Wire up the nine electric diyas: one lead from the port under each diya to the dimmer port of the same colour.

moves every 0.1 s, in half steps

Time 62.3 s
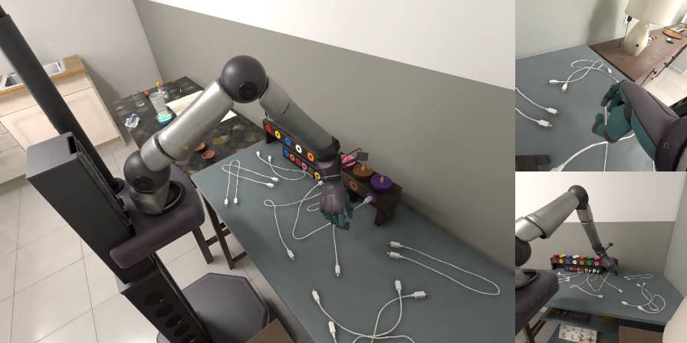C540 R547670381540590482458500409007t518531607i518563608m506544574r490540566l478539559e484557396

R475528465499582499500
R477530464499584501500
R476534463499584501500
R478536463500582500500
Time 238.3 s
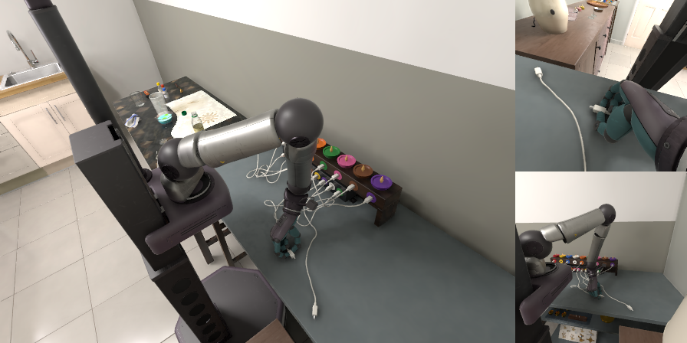C540 R501699375522589461412500452001t517535606i519558608m506544570r490540562l479540556e511574375

R496438559499470499500t504523484i505477482m500500497r500500497l500500498
R495434590499454499500e495456571
R494436619500440500500m500500497r500501497l500501498
R495440634500430500500
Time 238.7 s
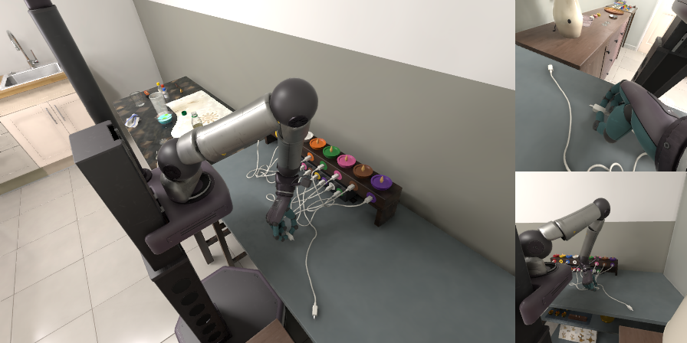C540 R501689386529589465422500438001t519535606i518558608m506544566r490540559l479540554e510567385

R495446643500424500500m500500497l500501498
R495450646499422499500
R495454648499420499500m500501498r499501499l500501499e484486614
R495458648499420499500
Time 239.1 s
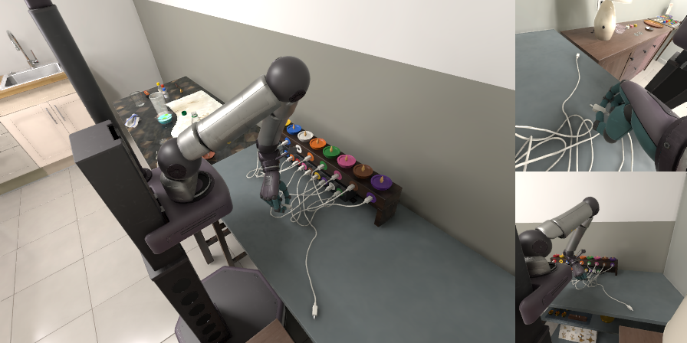C540 R501679413542589482460500409001t519535606i518558608m506544563r490541557l478541551e508563404

R495464648500420500500
R496468650501420499500t502524483r500502499
R497472651501418499500
R497476651501418499500
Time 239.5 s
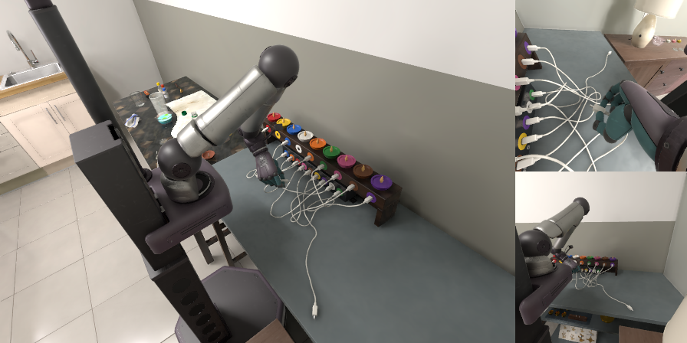C540 R501674435546589499498500400001t519535606i518558608m506545562r490543556l478542551e504561420

R502482650501420499500e474500569
R506488643501426499500e480506555
R519498625500438500500
R533506604500454500500
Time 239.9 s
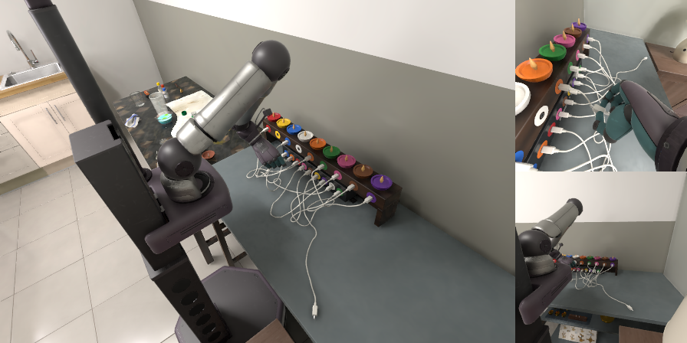C540 R502672463541589521545500411001t519535606i518558608m506545562r490543555l478542551e500561430

R545510576501474499500
R548512554501488499500
R542508532
R529504516
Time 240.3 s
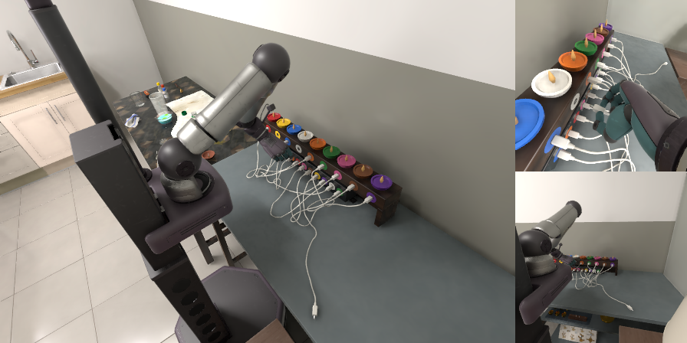C540 R509674474538589525555500416001t519535606i518558608m506545562r490543555l478542551e500564432

R515500507
hold
hold
hold
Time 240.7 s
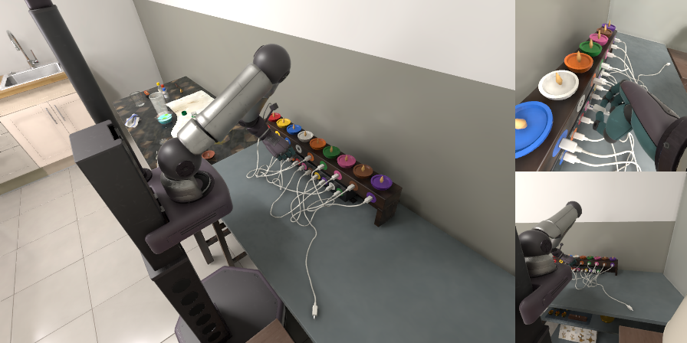C540 R511674475539589525555500416001t519535606i518558608m506545562r490543555l478542551e500564432

hold
hold
hold
R500500494
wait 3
R500498497
